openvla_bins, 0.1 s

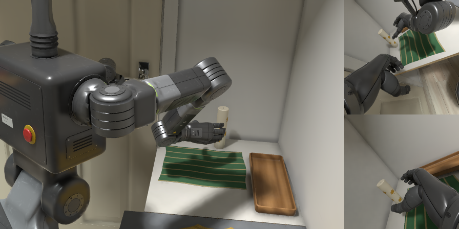R 133 38 1511, 31 -10 94, 95 10 -30, 80, tips 15 -1 125, 21 95 125, 4 94 125, -12 95 122, -28 95 107. L -130 27 1511, -5 90 43, -99 3 -17, 55, tips 15 -12 124, 21 -82 126, 4 -82 125, -12 -83 122, -28 -85 109. Base. Camera 818, 5 -90 -43

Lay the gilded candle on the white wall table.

134 133 134 137 132 133 213 128 128 128 128 128 128 128 128 128 128 128 128 128 128 128 128 128 128 128 128 128 146 128 128 128 128 128 128 128 128 128 128 128 128 128 128 128 128 128 128
